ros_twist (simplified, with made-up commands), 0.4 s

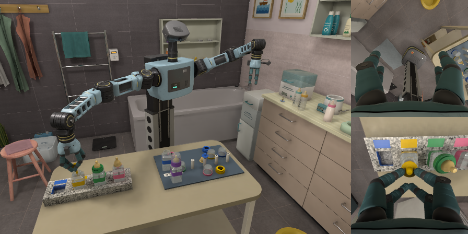R 276 -762 163, -1 1 -100, 44 90 0, 17, tips 18 -16 130, 19 17 131, -19 4 131, -19 -7 130. L 428 363 369, 0 0 -100, 52 -86 0, 112, tips 19 66 131, 19 -66 131, -19 -66 131, -19 66 131. Base. Camera 1149 -941 757, -68 60 -42, 66 75 0

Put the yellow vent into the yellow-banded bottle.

right_twist: {linear: {x: 0.000, y: -0.002, z: -0.041}, angular: {x: 0.00, y: 0.00, z: 0.00}}
right_gripper: {position: 0.002}
right_thumb: {thumb_x: 0.000, thumb_y: 0.000, thumb_z: 0.000}
right_index: {index_x: 0.000, index_y: 0.000, index_z: 0.000}
right_middle: {middle_x: 0.000, middle_y: 0.000, middle_z: 0.000}
right_ring: {ring_x: 0.000, ring_y: 0.000, ring_z: 0.000}
left_twist: {linear: {x: 0.000, y: 0.000, z: 0.000}, angular: {x: 0.00, y: 0.00, z: 0.00}}
left_gripper: {position: 0.112}
left_thumb: {thumb_x: 0.000, thumb_y: 0.000, thumb_z: 0.000}
left_index: {index_x: 0.000, index_y: 0.000, index_z: 0.000}
left_middle: {middle_x: 0.000, middle_y: 0.000, middle_z: 0.000}
left_ring: {ring_x: 0.000, ring_y: 0.000, ring_z: 0.000}
cmd_vel: {linear: {x: 0.000, y: 0.000}, angular: {z: 0.000}}
